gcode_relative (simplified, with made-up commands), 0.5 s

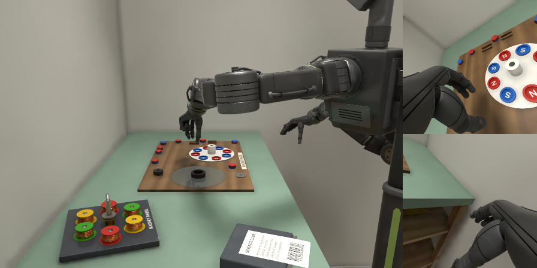R 431 -146 13, 20 29 -93, 98 -5 20, 81, tips 13 -10 103, 18 89 104, 3 90 105, -11 90 102, -24 88 86. L 464 363 102, 0 0 -100, -98 22 0, 40, tips 13 -13 104, 20 -65 105, 5 -65 105, -8 -33 55, -18 -33 50. Base. Camera -411 1044 430, 75 -61 -27, -63 -77 -1

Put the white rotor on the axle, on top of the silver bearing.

T2 G91 G1 X19.6 Y-76.2 Z-31.4 A0.2 B0.3 C-8.8 S39.8
